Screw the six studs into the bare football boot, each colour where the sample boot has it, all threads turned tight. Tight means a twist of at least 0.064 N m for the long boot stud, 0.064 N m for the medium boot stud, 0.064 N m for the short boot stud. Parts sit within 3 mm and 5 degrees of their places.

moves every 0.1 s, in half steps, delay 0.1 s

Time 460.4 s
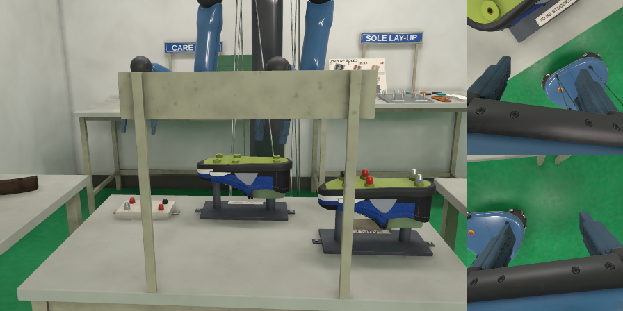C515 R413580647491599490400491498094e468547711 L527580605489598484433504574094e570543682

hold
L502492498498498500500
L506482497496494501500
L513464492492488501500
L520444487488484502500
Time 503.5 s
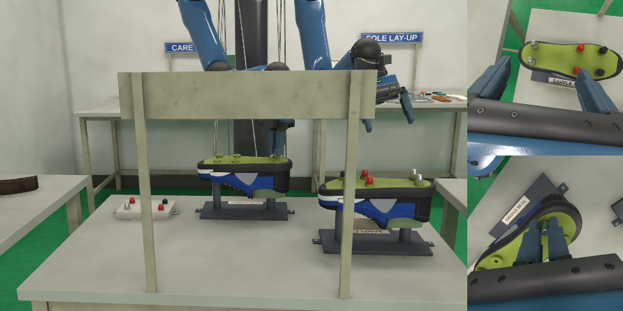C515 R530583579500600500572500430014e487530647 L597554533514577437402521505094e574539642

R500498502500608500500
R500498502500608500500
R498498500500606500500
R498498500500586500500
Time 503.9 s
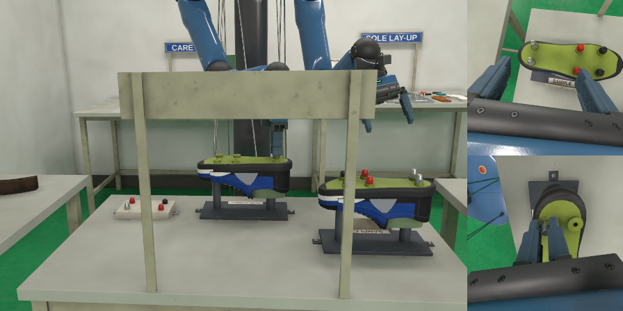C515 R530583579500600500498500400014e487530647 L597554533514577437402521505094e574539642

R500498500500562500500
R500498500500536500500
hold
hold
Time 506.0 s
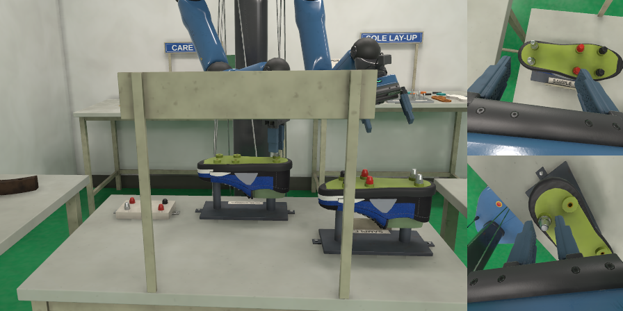C515 R529579579500600500453500412030e487530647 L597554533514577437402521505094e574539642

R408484494500456500500
R384498493502452502500
R376500491502452502500
R374500491500452500500
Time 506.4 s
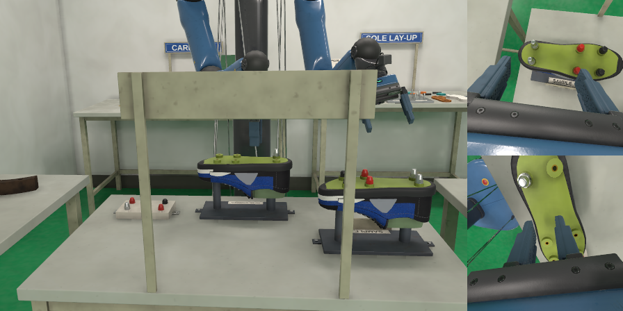C515 R511575578500600500481500402030e478534649 L597554533513577437402521505094e574539642

R374500493500452500500
R376504493500454502500
R376510493500454502500
R378522492500454502500
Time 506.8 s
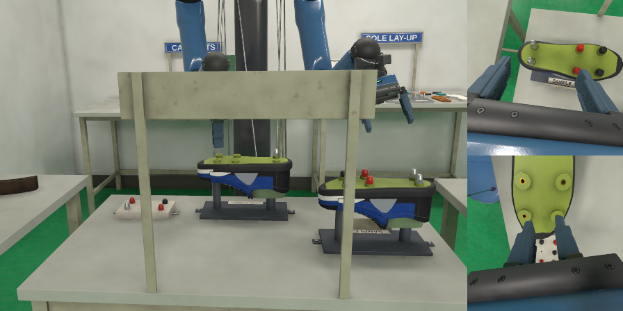C515 R483576576500600500517500401030e467538651 L597554533513577437402521505094e574539642

R380534490500454500500
R382548492500452500500
R388556493500452502500
R392562494500450502500
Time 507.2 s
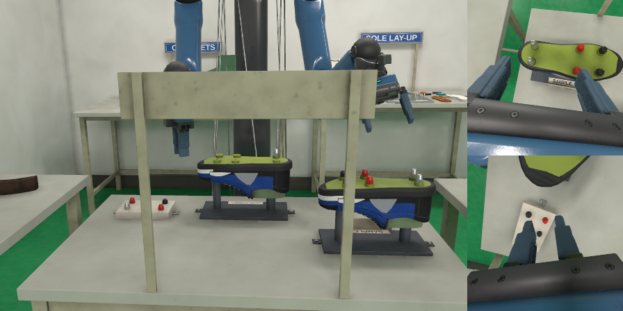C515 R457583574501600500550500413030e458539653 L597554533513577437402521505094e574539642

R394566492500448500500
R396566492498448500500
R400564491498448502500
R412562494498444502500
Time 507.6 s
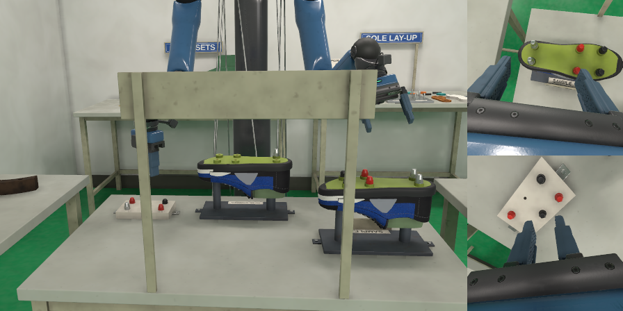C515 R433597573501600500579500438030e449537651 L597554533513577437402521505094e574539642

R432556493498438502500
R459546495500442502500
R482532498500452500500
R494518499498468500500
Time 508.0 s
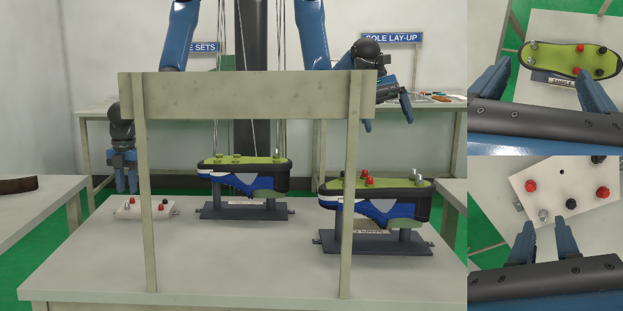C515 R418610572500600501597500477030e443533645 L597554533514577437402521505094e574539642

R500508500
hold
R500500500500500500500
hold
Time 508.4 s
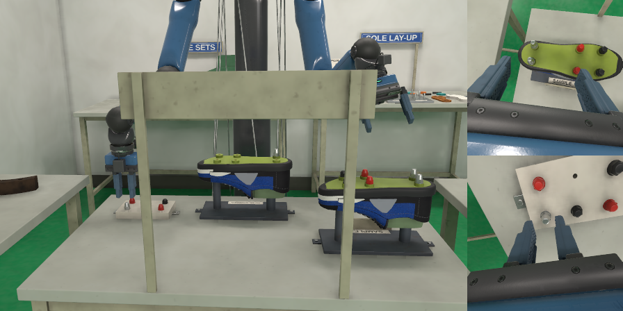C515 R417612572500600500600500491030e442533645 L597554533514577437402521505094e574539642

hold
R500506500
R502514500
R502526500
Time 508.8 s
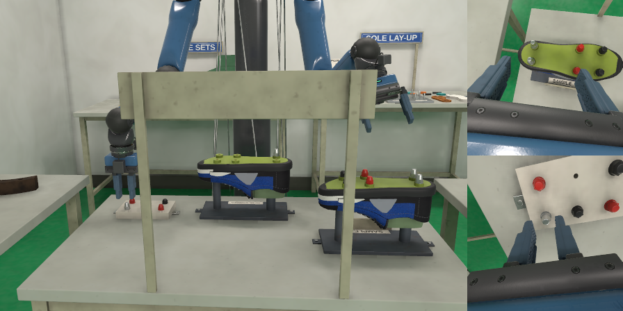C515 R417614572500600500600500491030e442533645 L597554533514577437402521505094e574539642

R500534498
R498530500
R500520500
R500510500
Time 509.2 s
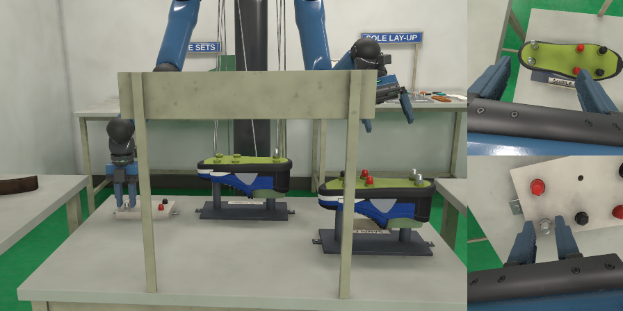C515 R417620572500600500600500491030e441530642 L597554533514577437402521505094e574539642

hold
hold
hold
R500500502500498500479
hold
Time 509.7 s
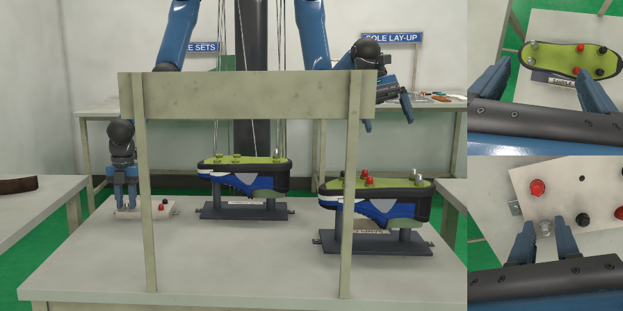C515 R417621571500600500600500491030e441530641 L597554533514577437402521505094e574539642

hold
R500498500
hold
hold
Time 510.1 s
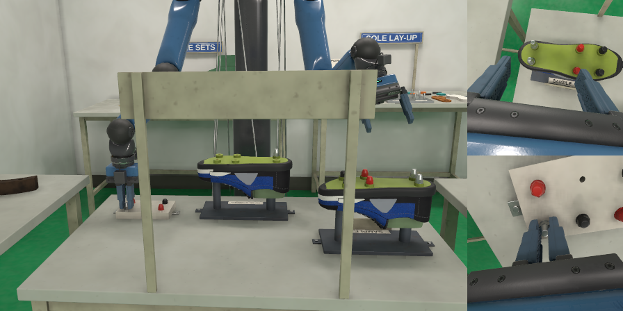C515 R417621572500600500600500492015e441530641 L597554533514577437402521505094e574539642

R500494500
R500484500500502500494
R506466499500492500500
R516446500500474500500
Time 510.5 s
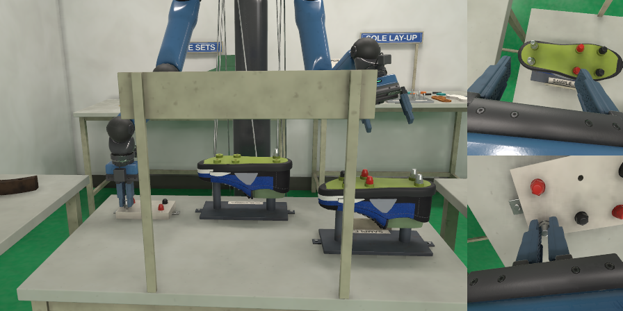C515 R417618572500600500600500492014e441531642 L597554533514577437402521505094e574539642

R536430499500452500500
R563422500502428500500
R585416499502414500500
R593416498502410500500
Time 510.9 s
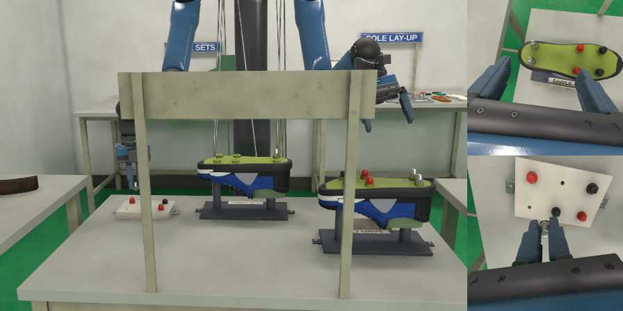C515 R427603571500600500594500534015e446535648 L597554533514577437402521505094e574539642

R596418497500406500500
R600420497500406500500
R604428496502404500500
R613442497502402500500
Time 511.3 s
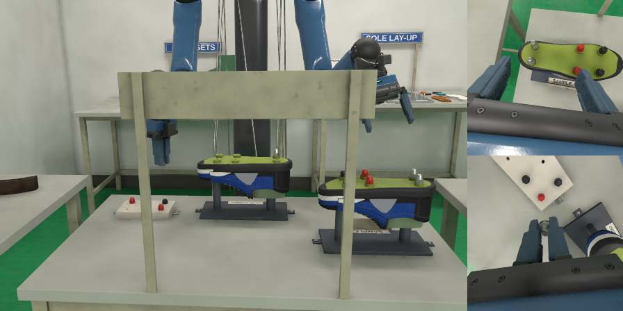C515 R448585571499600499549501587014e454537650 L597554533514577437402521505094e574539642

R619458496502402498500
R625472497502400498500
R627486497500400500500
R627496497500402500500
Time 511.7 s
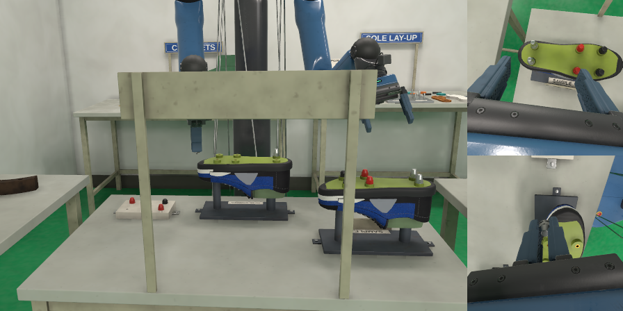C515 R475577570499600500476500597014e463536647 L597554533514577437402521505094e574539642

R626498495500402498500
R625500497500402498500
R625500497500404498500
R623500498500406500500
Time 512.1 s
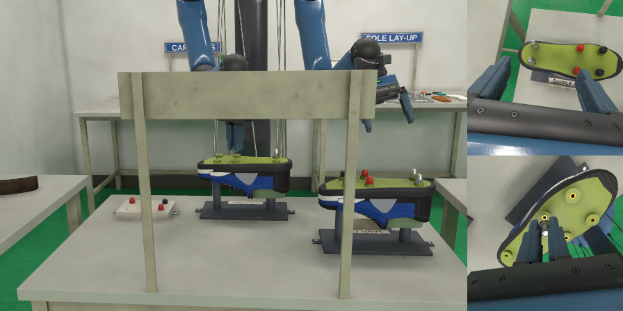C515 R503577569499600500416499555014e474532644 L597554533514577437402521505094e574539642

R609498497500410500500
R591498498500412498500
R566498497500426498500
R540500499500444498500
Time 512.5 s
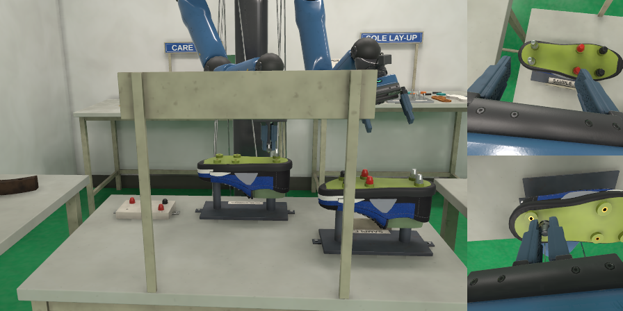C515 R525577569499600500401499490014e486525639 L597554533514577437402521505094e574539642

R520500499500466498500
R506498501500486500500
hold
hold
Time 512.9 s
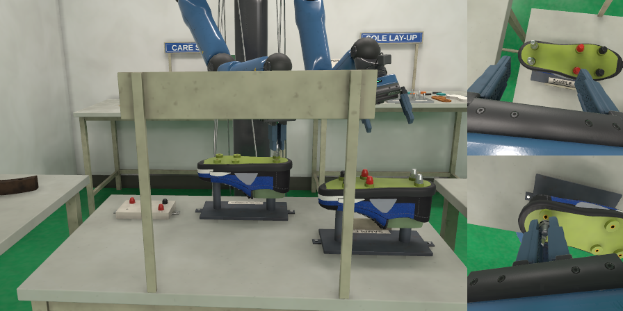C515 R529577569500600500405500469014e490523638 L597554533514577437402521505094e574539642

R500500500
hold
R500506500
R498520498
R498526498
R500520498
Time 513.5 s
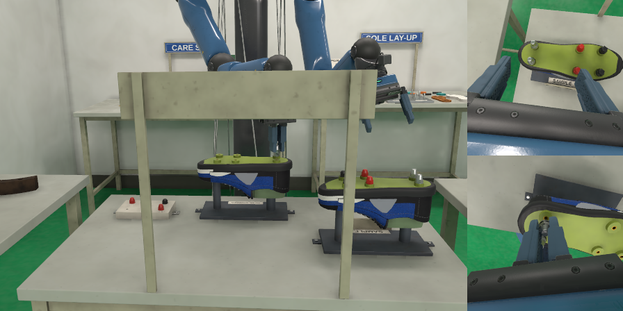C515 R529579568499600500405500469014e490523638 L597554533514577437402521505094e574539642

R500512500
R500508500
R500506502500524500500
R500502500500564498500
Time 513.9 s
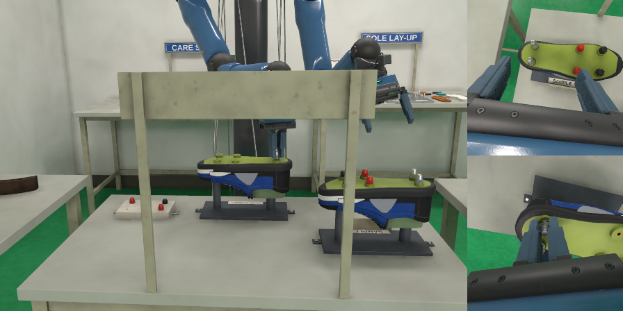C515 R529582568499600500405500469014e490523637 L597554533514577437402521505094e574539642

R500502500500592500500
R500502500500602500500
R500502500500604500500
R500502500500604500500
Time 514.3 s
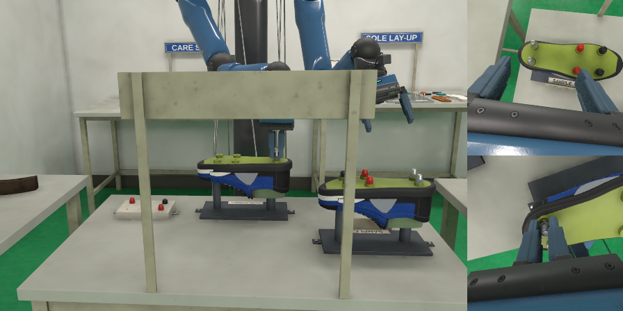C515 R529582568500600500404500529014e489523637 L597554533514577437402521505094e574539642

R500502502500602500500
R500502502500602500500
R500502502500604500500
R500502502500604500500
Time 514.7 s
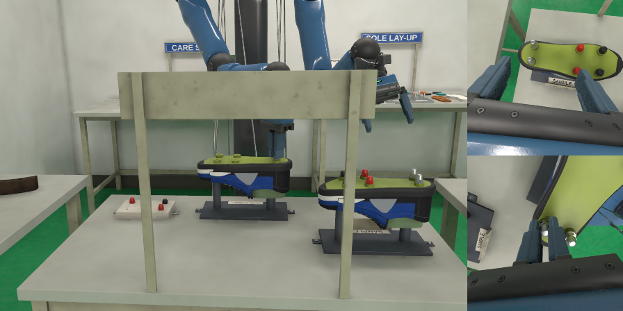C515 R529582568500600500453500588014e489523637 L597554533514577437402521505094e574539642

R500502502500602500500
R500502502500602500500
R500502502500604500500
R500502502500604500500
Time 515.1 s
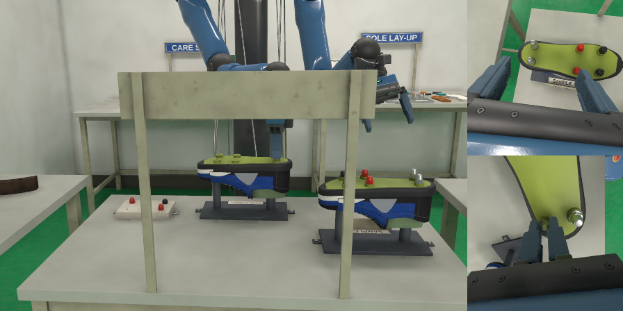C515 R529582568500600500529500596014e489523638 L597554533514577437402521505094e574539642

R500502502500602500500
R502502502500602500500
R502502500500602500500
R502500500500602500500
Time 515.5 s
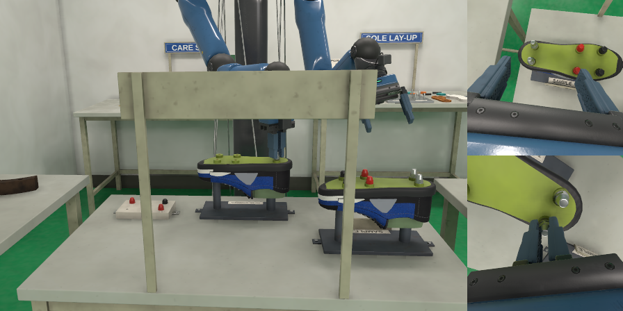C515 R529582568500600500588500547014e489523638 L597554533514577437402521505094e574539642

R500500500500604500500
R500500500500604500500
R500500500500602500500
R502500500500602500500
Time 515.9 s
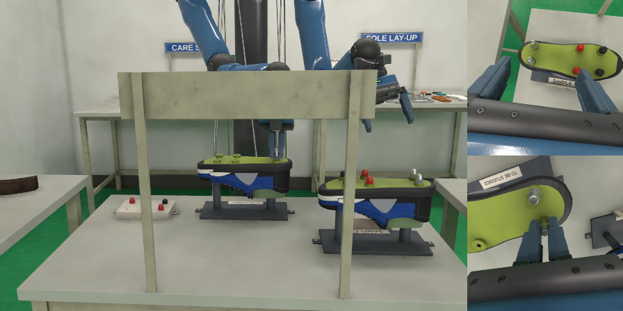C515 R529582568500600500596500471014e489523638 L597554533514577437402521505094e574539642

R502500500500604500500
R500500500500604500500
R500500500500602500500
R500500500500602500500
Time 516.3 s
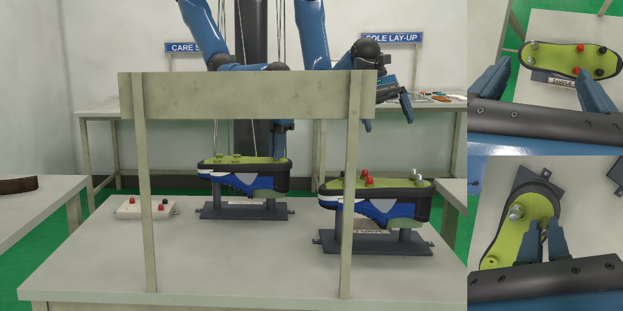C515 R529582568500600500548500412014e489523638 L597554533514577437402521505094e574539642

R500500500500602500500
R500500500500602500500
R500500500500604500500
R500500500500604500500
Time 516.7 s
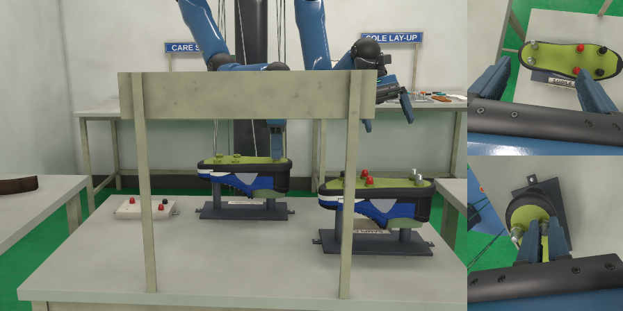C515 R529583568500600500473500404014e489523637 L597554533514577437402521505094e574539642

R500500500500580500500
R500500500500538500500
hold
hold
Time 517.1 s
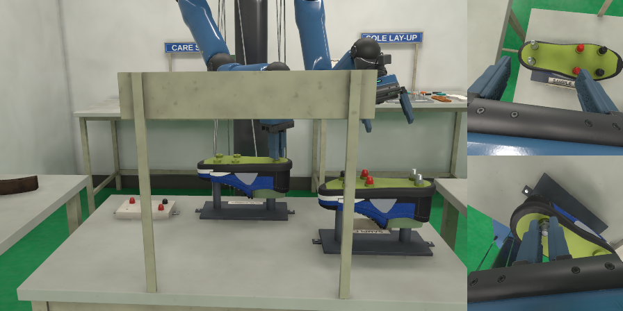C515 R529583568500600500426500433014e489523637 L597554533514577437402521505094e574539642

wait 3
R500502500
hold
hold
R500502500500500500511
hold
hold
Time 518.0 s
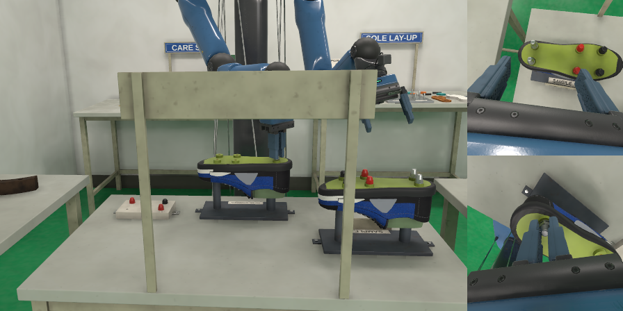C515 R529583568500600500425500433017e489523637 L597554533514577437402521505094e574539642

hold
R500500500500476500500
R500498502500434500500
R500498502500404500500
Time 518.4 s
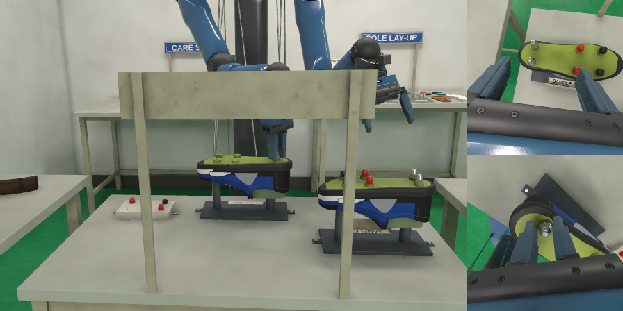C515 R529583568500600500436500423025e489523637 L597554533514577437402521505094e574539642

R500500500500394500500
R500500500500394500500
R500498500500394500500
R500498502500394500500
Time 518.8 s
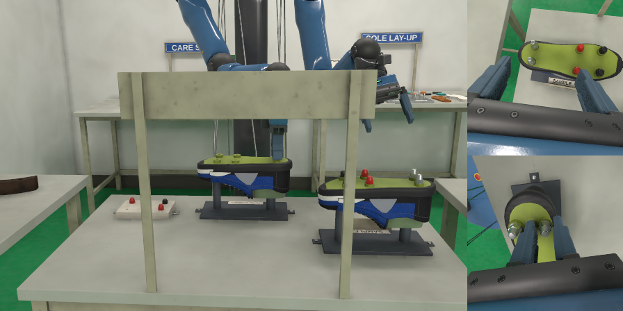C515 R529583568500600500509500400025e490523637 L597554533514577437402521505094e574539642

R500498502500394500500
R498500500500394500500
R498500500500394500500
R500500500500394500500
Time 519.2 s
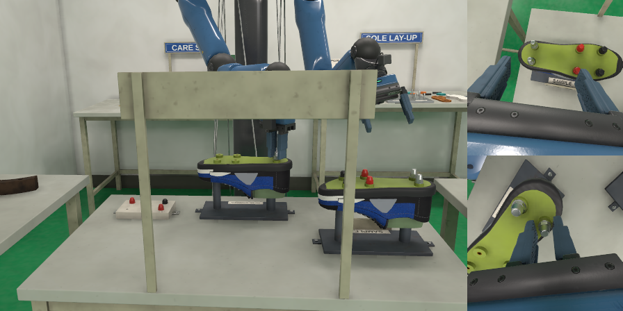C515 R529583568500600500578500438025e489523638 L597554533514577437402521505094e574539642

R500500500500394500500
R500500500500394500500
R500498500500394500500
R500498502500394500500
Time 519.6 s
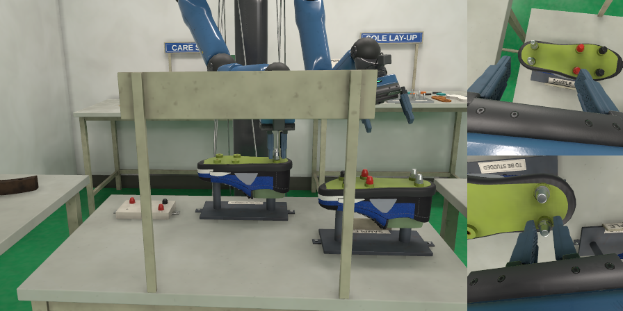C515 R529583568500600500599500513025e489523638 L597554533514577437402521505094e574539642

R500498502500394500500
R500500500500394502500
R500500500500394502500
R500500500500394500500
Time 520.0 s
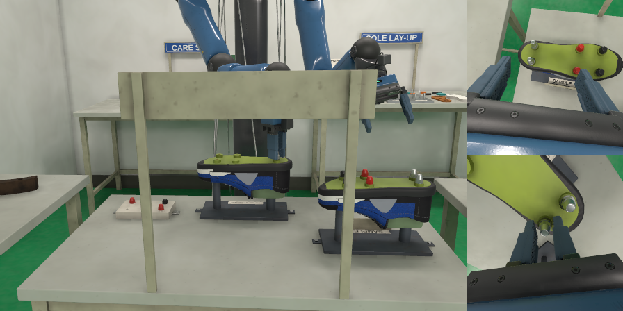C515 R529583568500600500559500581025e489523638 L597554533514577437402521505094e574539642

R500500500500394500500
R498500500500394500500
R500498502500394500500
R500498502500394500500
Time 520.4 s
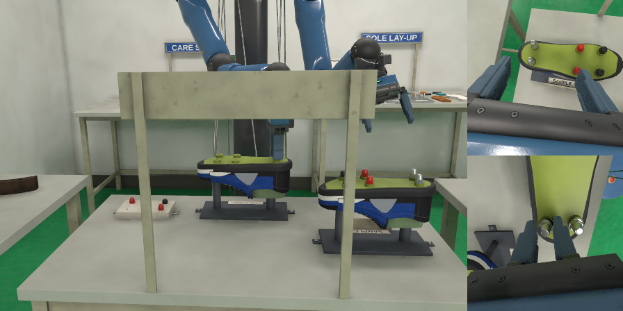C515 R529583568500600500482500598025e489523638 L597554533514577437402521505094e574539642

R500500500500394500500
R500500500500394500500
R500500500500394500500
R500500500500418500500
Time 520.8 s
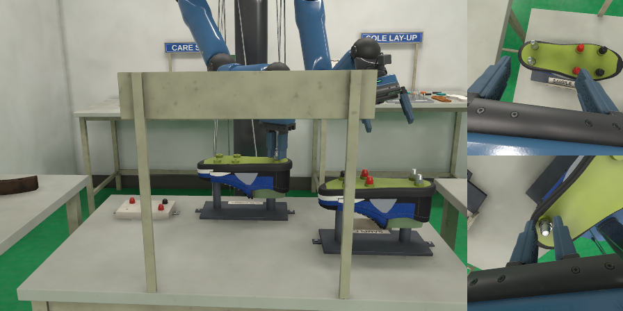C515 R529583568500600500417500555025e489523638 L597554533514577437402521505094e574539642

R500498500500462500500
hold
R500500500500500500500
hold
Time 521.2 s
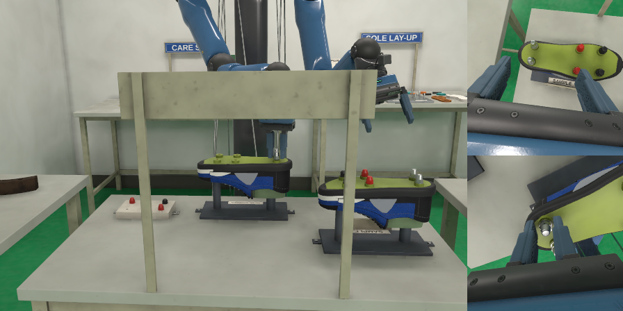C515 R529583568500600500405500531025e489523638 L597554533514577437402521505094e574539642

hold
R500498500500500500484
hold
hold
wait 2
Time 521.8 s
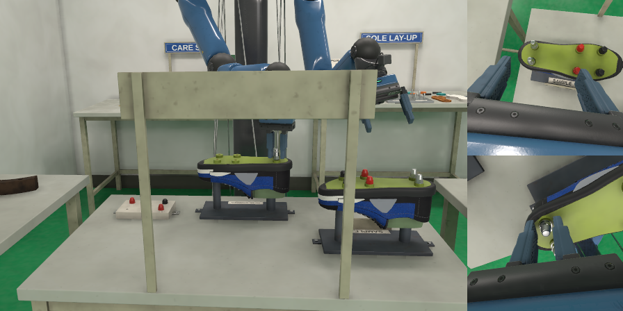C515 R529583568500600500405500531022e489523637 L597554533514577437402521505094e574539642

R500500502
hold
R500500502500500500494
R500500502500524500500
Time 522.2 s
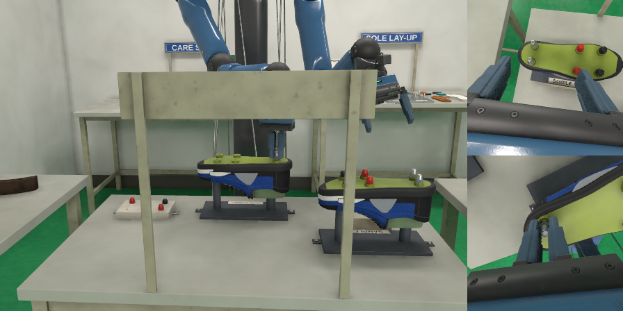C515 R529583568500600500405500531014e489523638 L597554533514577437402521505094e574539642

R500500500500566500500
R500500500500596500500
R500500500500606500500
R500500500500606500500
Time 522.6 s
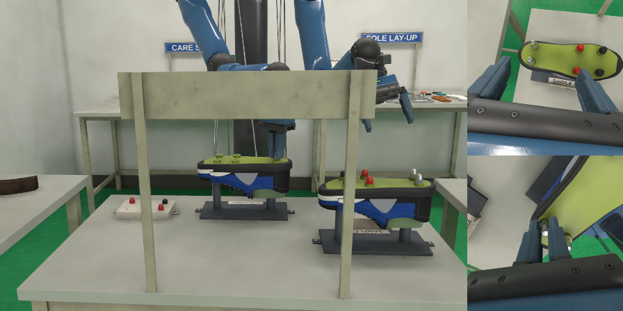C515 R529583568500600500434500575014e489523637 L597554533514577437402521505094e574539642

R500500500500606500500
R500500500500606500500
R500500500500606500500
R500500500500606500500
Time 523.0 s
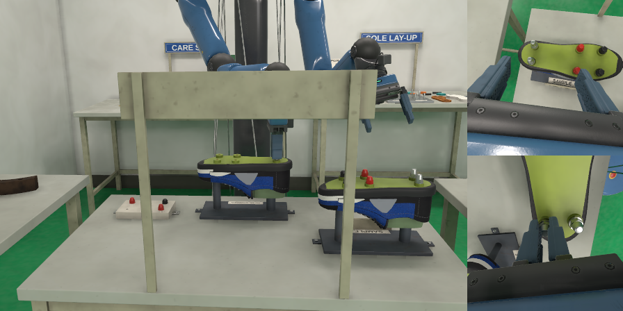C515 R529583568500600500508500600014e489523638 L597554533514577437402521505094e574539642

R500500500500606500500
R500500500500606500500
R500500500500606500500
R500500500500606500500
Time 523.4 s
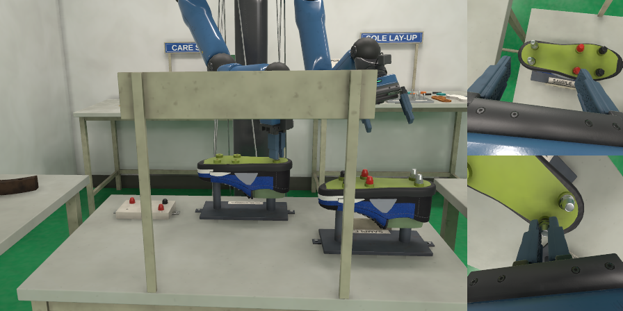C515 R529583568500600500578500563014e489523638 L597554533514577437402521505094e574539642

R500500500500606500500
R500500500500606500500
R500500500500606500500
R500500500500606500500
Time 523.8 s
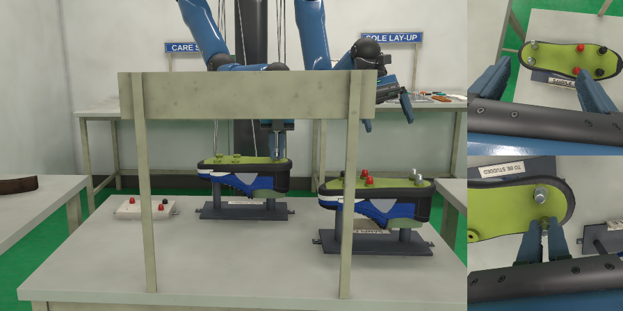C515 R529583568500600500599500488014e489523638 L597554533514577437402521505094e574539642

R500500500500606500500
R500500500500606500500
R500500500500606500500
R500500500500606500500
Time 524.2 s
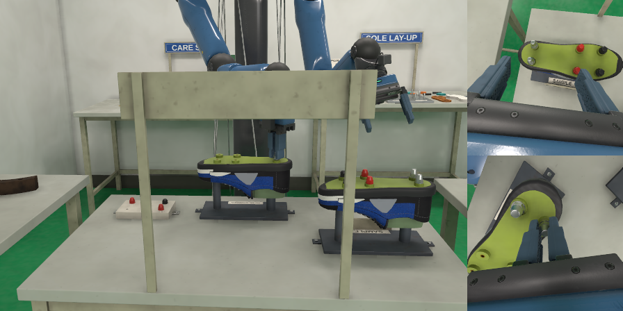C515 R529583568500600500560500420014e489523638 L597554533514577437402521505094e574539642

R500500500500606500500
R500500500500606500500
R500500500500606500500
R500500500500606500500
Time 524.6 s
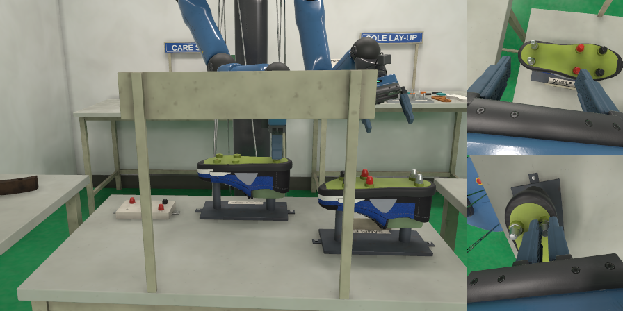C515 R529583568500600500484500401014e489523638 L597554533514577437402521505094e574539642

R500502500500606500500
R500502500500582500500
R500500500500540502500
hold
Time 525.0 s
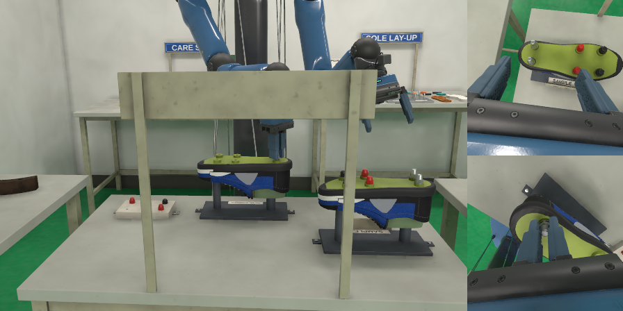C515 R529583568500600500426500432014e489523637 L597554533514577437402521505094e574539642

R500500500500500500500
hold
hold
R500500500500500500511
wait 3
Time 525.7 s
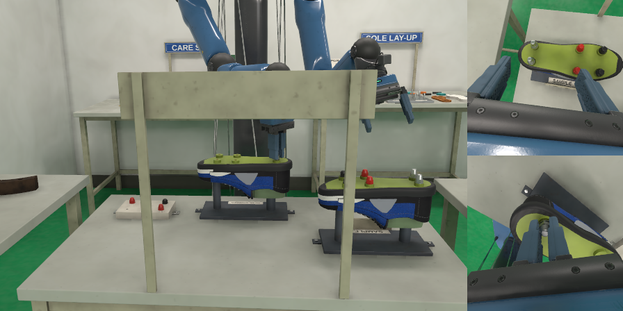C515 R529583568500600500425500434014e489523637 L597554533514577437402521505094e574539642

hold
hold
R500500502500476500500
R500500502500432500500
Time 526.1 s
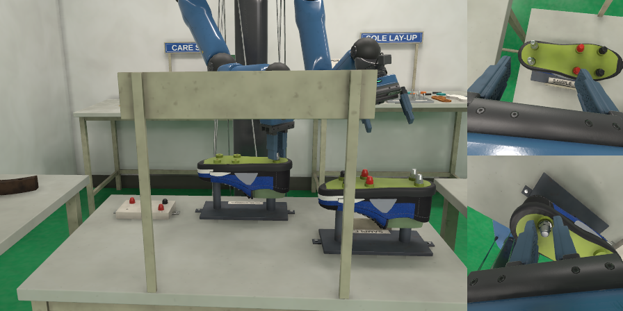C515 R529583568500600500425500433025e489523637 L597554533514577437402521505094e574539642

R498498500500404500500
R498498500500396500500
R500500500500394500500
R500500500500394500500
